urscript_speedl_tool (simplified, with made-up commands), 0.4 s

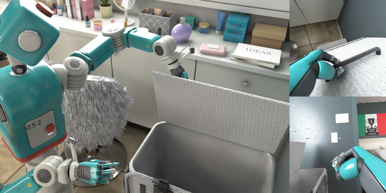R -74 535 445, 87 28 41, 50 -52 -70, 0, tips 16 31 54, 11 33 83, 4 29 50, -7 26 47, -15 25 41. L 146 514 732, 39 41 -82, -26 -81 -53, 2, tips 9 -25 82, 10 -38 83, 3 -35 82, -8 -31 80, -18 -33 72. Camera 1425, 0 59 81, 100 1 0

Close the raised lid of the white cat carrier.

right: speedl(in_tool([-0.025, -0.019, 0.034, 0.11, -0.13, -0.21]), a=5)
right: rq_move(255)
right: set_thumb([-0.005, -0.003, -0.002])
right: set_index([-0.002, -0.003, 0.001])
right: set_middle([0.000, -0.001, -0.003])
right: set_ring([-0.001, 0.000, -0.006])
right: set_little([0.000, 0.000, 0.000])
left: speedl(in_tool([-0.059, 0.028, 0.056, 0.11, -0.01, 0.11]), a=5)
left: rq_move(255)
left: set_thumb([0.003, -0.017, -0.014])
left: set_index([-0.001, 0.008, -0.004])
left: set_middle([0.000, 0.009, -0.007])
left: set_ring([0.000, 0.000, 0.000])
left: set_little([-0.003, 0.002, 0.000])
